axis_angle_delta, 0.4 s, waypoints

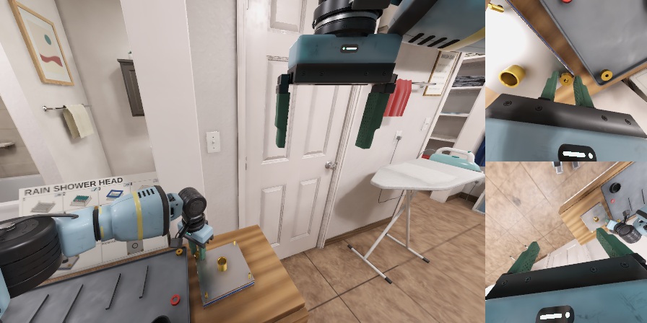R 419 -106 487, 0 0 -100, 0 100 0, 110. L 578 169 48, -1 0 -100, 48 88 0, 30. Base. Camera 181 3 543, 93 3 -36, 3 -100 0

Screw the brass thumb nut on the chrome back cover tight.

right position: 0.0 0.0 0.0
left position: 0.0 0.0 0.0; rotation: 0.00 -0.01 1.00 54.6
